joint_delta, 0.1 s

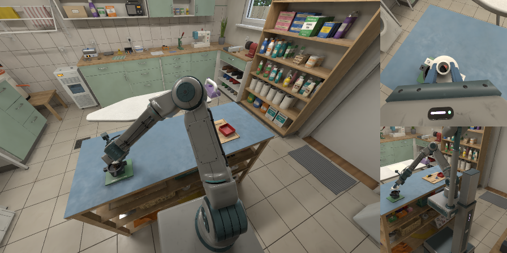R joints 3 45 63 119 -109 41 -84, 482 390 129, 53 37 -76, 58 -81 0, 31. Torso joints 552. Base. Head -18 44. Camera 1 126 707, 68 -22 -70, -30 -95 0

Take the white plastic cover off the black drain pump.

R557505495488500458445469 T501 B500500500
